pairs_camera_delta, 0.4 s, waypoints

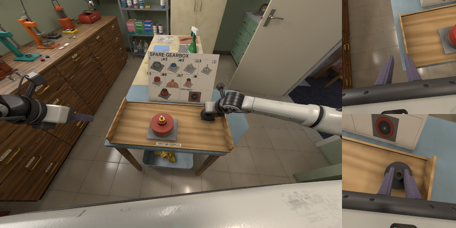R 222 -13 672, -2 13 99, 100 -2 2, 27. L -352 17 471, 6 14 99, 99 9 -7, 30. Base. Head -5 52. Camera 572, 0 -61 -79

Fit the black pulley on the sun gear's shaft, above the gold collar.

R: position x=+0 y=-10 z=-14 rotation rx=+0.0 ry=-0.4 rz=-0.6 grip=-27
